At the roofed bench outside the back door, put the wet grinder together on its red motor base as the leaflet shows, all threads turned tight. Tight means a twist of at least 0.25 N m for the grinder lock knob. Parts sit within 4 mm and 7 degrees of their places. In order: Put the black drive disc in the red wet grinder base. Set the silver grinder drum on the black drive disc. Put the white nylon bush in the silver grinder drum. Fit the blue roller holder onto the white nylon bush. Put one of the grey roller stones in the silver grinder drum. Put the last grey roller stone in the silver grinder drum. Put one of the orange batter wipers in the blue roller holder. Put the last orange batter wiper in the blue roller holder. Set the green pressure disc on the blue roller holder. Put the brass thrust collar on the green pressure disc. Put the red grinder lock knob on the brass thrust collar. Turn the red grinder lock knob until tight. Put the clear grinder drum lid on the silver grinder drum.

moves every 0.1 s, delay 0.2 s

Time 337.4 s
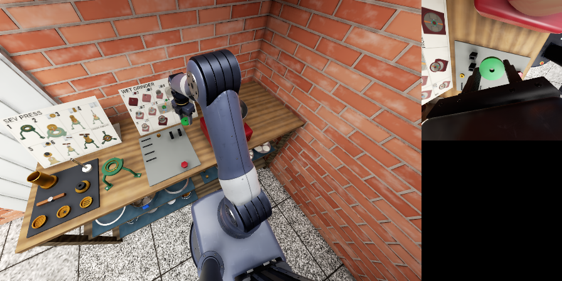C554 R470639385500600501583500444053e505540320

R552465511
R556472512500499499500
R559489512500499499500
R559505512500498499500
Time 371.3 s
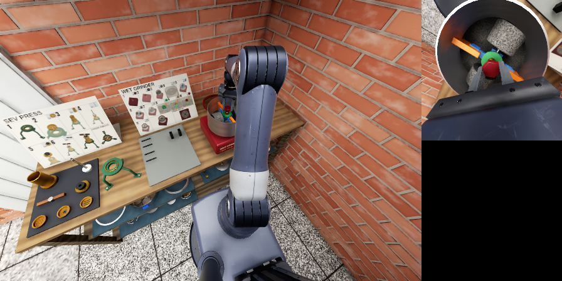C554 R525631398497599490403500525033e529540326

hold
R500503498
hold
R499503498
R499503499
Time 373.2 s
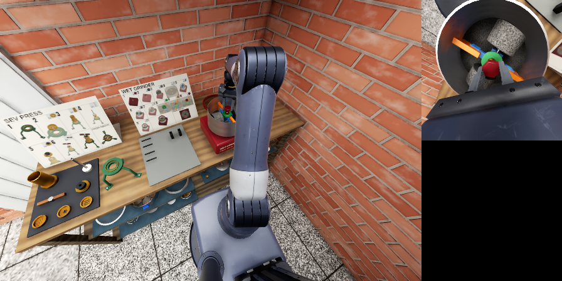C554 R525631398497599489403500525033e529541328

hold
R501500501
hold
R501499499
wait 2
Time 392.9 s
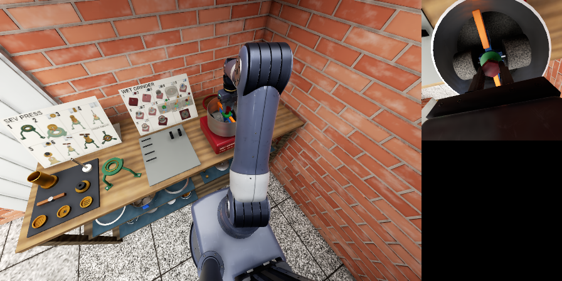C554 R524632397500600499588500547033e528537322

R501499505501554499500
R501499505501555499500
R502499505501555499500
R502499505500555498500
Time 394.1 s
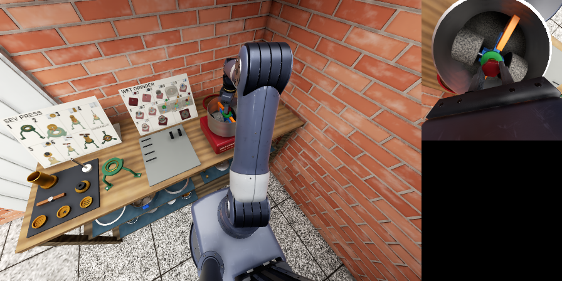C554 R524632398499600501466500406033e528537322

R503499501499551499500
R502499500500532500500
R502499500500512500500
hold
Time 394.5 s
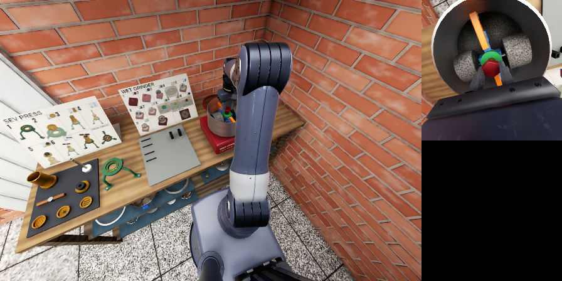C554 R524632398500600500409500458033e528537322

hold
R501499499500500500500
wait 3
R501499499500500500514
hold
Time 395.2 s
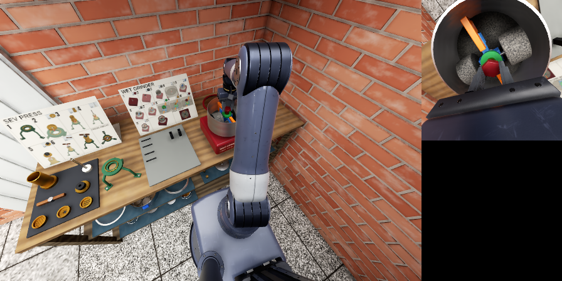C554 R524632398500600500403500476033e528537322

hold
hold
R500500500500492500500
R501500500500472500500
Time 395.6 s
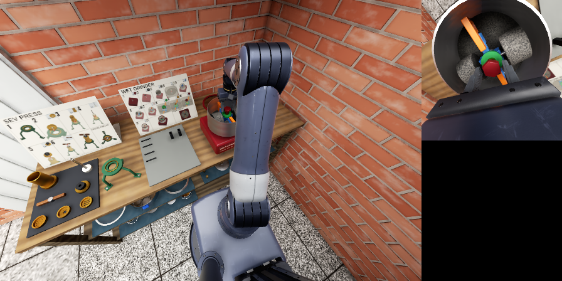C554 R524632398500600500403500476047e528537322

R501499500500455500500
R501499499500448500500
R500499499500447500500
R500499499500446500500
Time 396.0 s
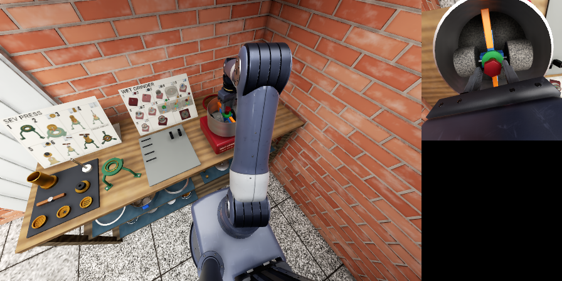C554 R524632398500600500425500434047e528537322

R500499499500447500500
R501500499500447500500
R501500500500447500500
R500500500500447500500
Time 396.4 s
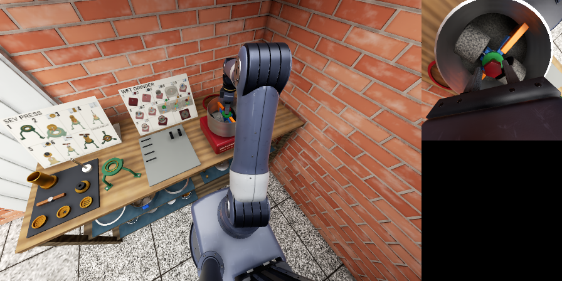C554 R524632398501600500495500400047e528537322

R500499499500447500500
R500499499500447501500
R501499499500446501500
R501500499500446500500
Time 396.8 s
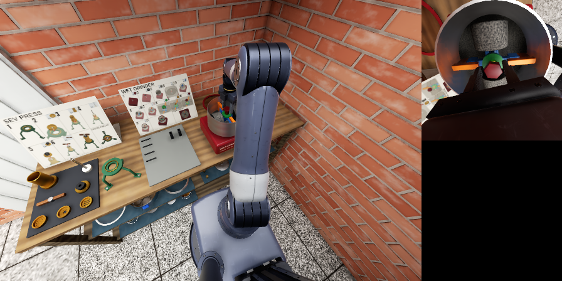C554 R524632398501600500561500421047e527537322

R500499499500446500500
R500499499500447500500
R500499499500446500500
R501500499500447500500
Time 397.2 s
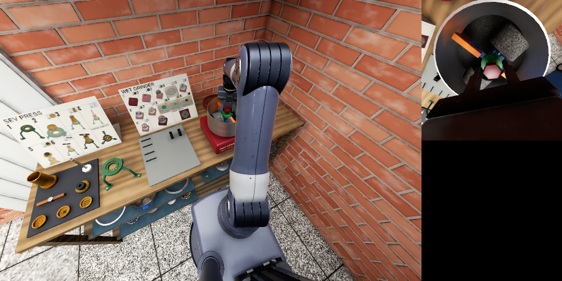C554 R524632398500600500600500499047e528537322

R501500500500446500500
R500500500500446500500
R500499499500446500500
R500499499500446500500
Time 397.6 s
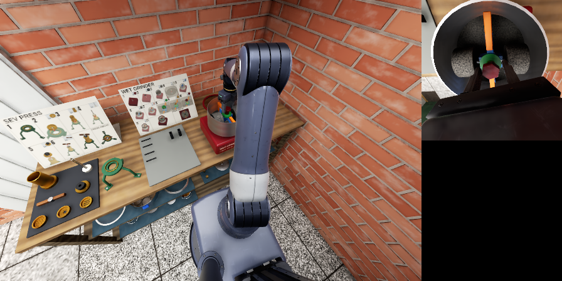C554 R524632398500600500570500572047e528537322

R501499499500446500500
R501499499500447500500
R500499499500446500500
R500500499500446501500
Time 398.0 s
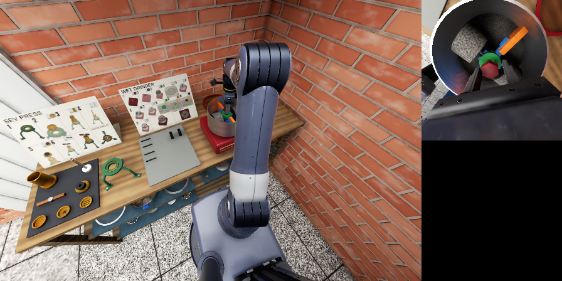C554 R524632398501600500497500600047e528537322

R500500499500454501500
R501499499501476500500
R501499499501493500500
hold
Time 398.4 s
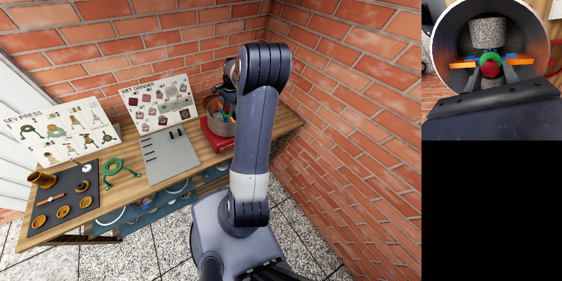C554 R524632398500600500433500574047e528537322

R500500500500500500460
R500500500500500500460
R500499499500500500460
R499499500500501500465
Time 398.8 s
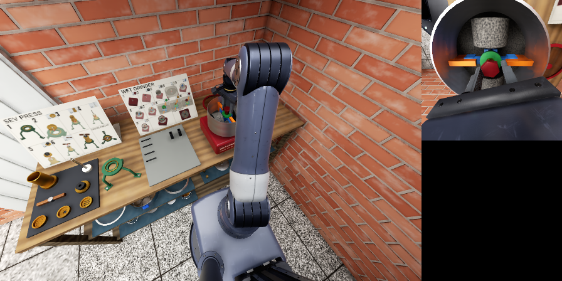C554 R524632398500600500431500572039e528537322

R499499501
hold
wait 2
R499499501500522500500
R499499501501545500500
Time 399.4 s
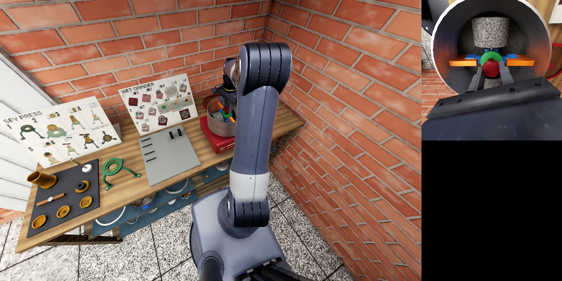C554 R525632398500600500432500573033e528537322

R499499501501553500500
R499499501500554500500
R498499502500555500500
R498499502500554500500
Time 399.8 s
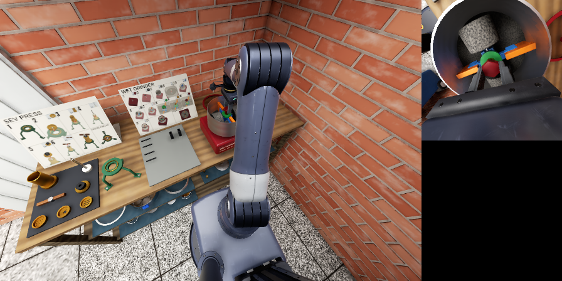C554 R525632398500600500476500597033e528537322

R498499503500555500500
R499499503500555500500
R499499504501554500500
R499499504501555500500
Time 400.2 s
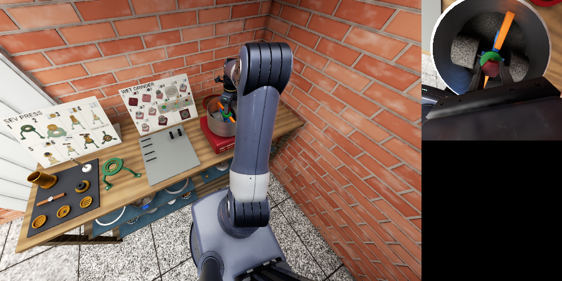C554 R525632397500600500554500584033e528537322

R499499505501555500500
R500499505501555499500
R500499505500555499500
R501499505501552499500
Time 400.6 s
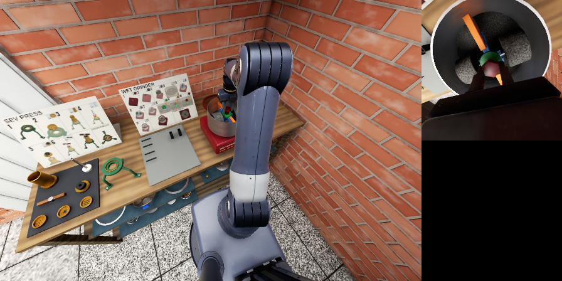C554 R524632397500600500598500520033e528537322

R501499505501539499500
R502499505501526499500
R502499505501520499500
R502499505501519499500
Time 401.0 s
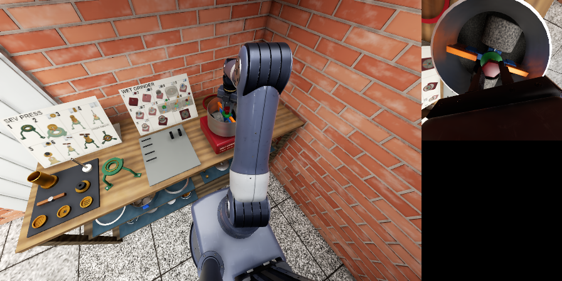C554 R524632397500600499587500451033e528537322

R502499505501518499500
R502499504501520499500
R503499504501533499500
R503499504500547499500
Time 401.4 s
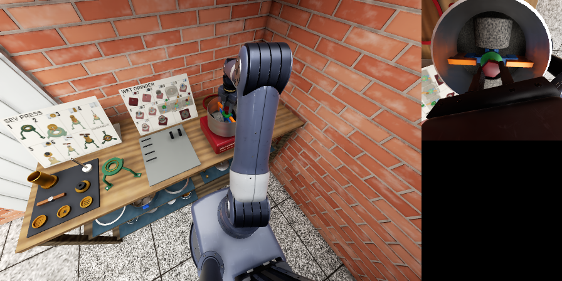C554 R524632397499600500570500429033e528537322

R503499504500554498500
R503499503500555498500
R503499503500554499500
R503499502500554499500
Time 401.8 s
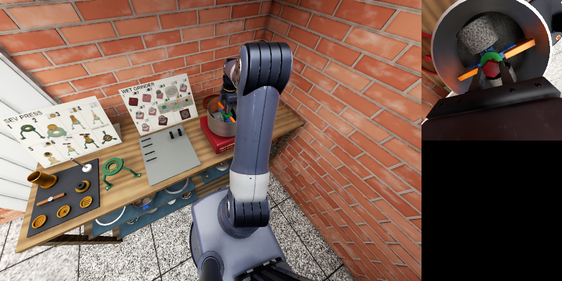C554 R524632397499600500526500403033e528537322

R503499502500554499500
R503499501499554499500
R503499501499555499500
R503499501500551500500
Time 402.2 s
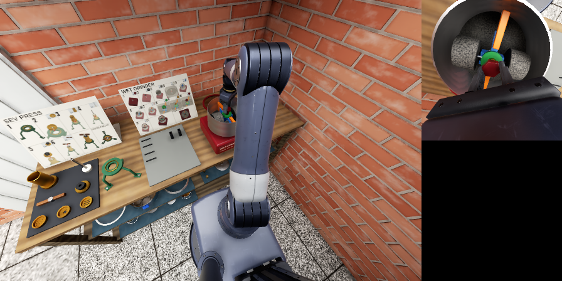C554 R524632398500600501440500420033e528537322

R502499500500532500500
R502499500
hold
R502499500500501500500
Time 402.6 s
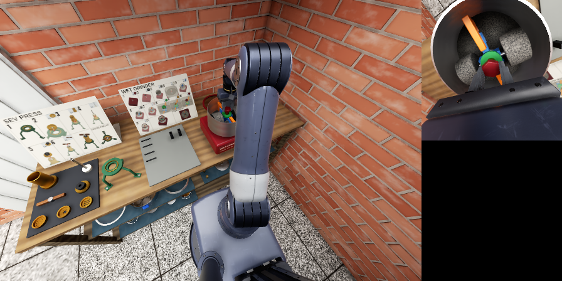C554 R524633398500600501404500472033e528537322

hold
R502499500500501500514
hold
hold
hold
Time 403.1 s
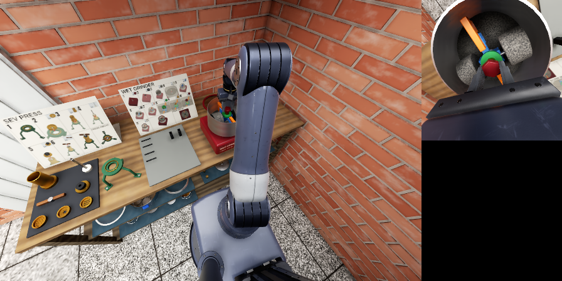C554 R524632398500600501403500477039e528537322

R500499499500496500500
R500499499500477500500
R500499499500458500500
R500500500500449500500
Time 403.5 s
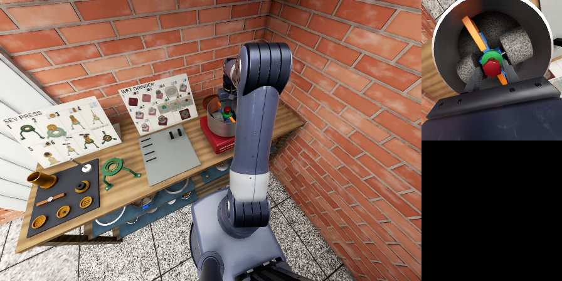C554 R524632398500600500404500471047e528537322

R500500500500447500500
R500499499500446500500
R501499499500447500500
R501499499500446500500
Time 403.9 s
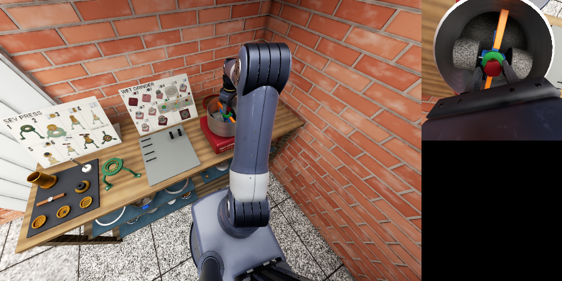C554 R524633398500600500443500418047e528537322

R501500499500447500500
R500500499500446500500
R500499499500446500500
R500499499500447500500
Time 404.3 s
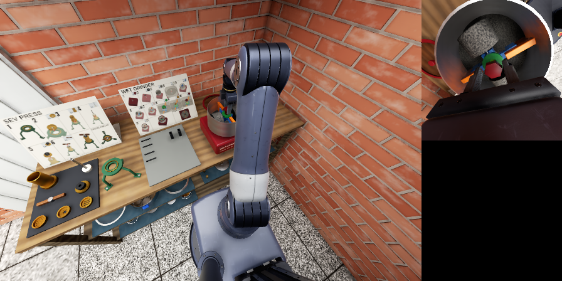C554 R524632398501600500519500402047e528537322

R501499499500447500500
R501500500500447500500
R500500500500447500500
R500499499500447500500
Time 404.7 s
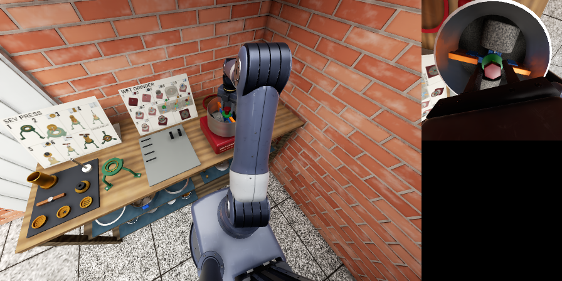C554 R524632398501600500589500455047e528537322

R500499499500447500500
R501499499500446500500
R501500499500447500500
R500500499500446500500
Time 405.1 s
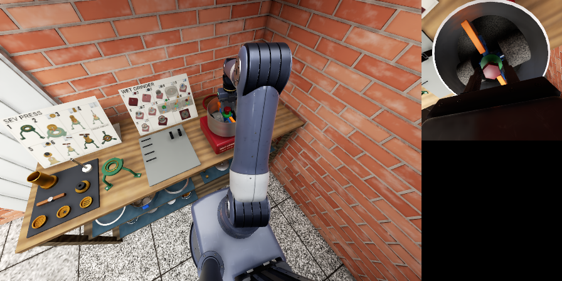C554 R524632398501600501594499533047e528537322

R500499499500446500500
R500499499500446500500
R501499500500446500500
R501500500500447500500
